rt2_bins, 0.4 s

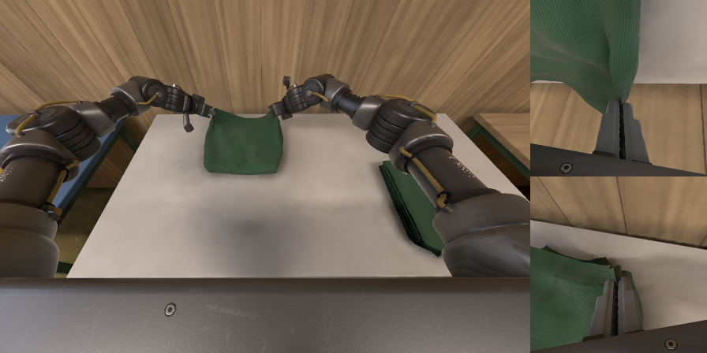R 798 -43 105, 64 34 -69, 46 -89 0, 3. L 798 235 104, 64 -34 -69, 46 89 0, 2. Base. Head 0 55. Camera 123 0 580, 57 0 -82, 0 -100 0

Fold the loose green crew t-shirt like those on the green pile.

0 134 129 96 124 136 99 243 134 127 97 132 136 156 255 128 128 128 128 128
